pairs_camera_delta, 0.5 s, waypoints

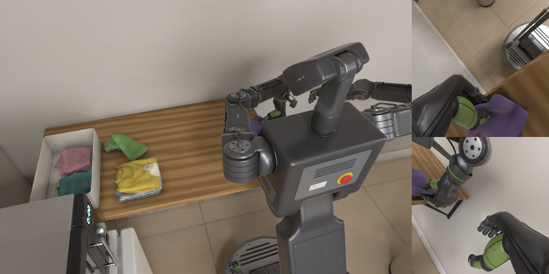R 498 -141 1338, -13 54 83, -62 -70 36, 53, tips 15 13 125, 21 80 125, 4 80 125, -12 81 121, -27 83 110. L 276 -53 1368, -68 62 39, -70 -40 -60, 8, tips 15 -25 125, 24 -48 125, 2 -48 126, -13 -48 122, -27 -49 109. Base. Camera 1863, -3 -71 -71

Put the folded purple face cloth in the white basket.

R: position x=+0 y=+0 z=+0 grip=-1 thumb thumb_x=+0 thumb_y=+0 thumb_z=+0 index index_x=+0 index_y=+0 index_z=+0 middle middle_x=+0 middle_y=+0 middle_z=+0 little little_x=+0 little_y=+0 little_z=+0 | L: position x=-20 y=-28 z=-28 rotation rx=+2.7 ry=+5.9 rz=-8.2 grip=-8 thumb thumb_x=+2 thumb_y=-26 thumb_z=-7 index index_x=-4 index_y=+11 index_z=-5 middle middle_x=+2 middle_y=+7 middle_z=-4 ring ring_x=+0 ring_y=+0 ring_z=+0 little little_x=-1 little_y=+0 little_z=+0 | base forward=+0 left=+0 turn_left=+0.0
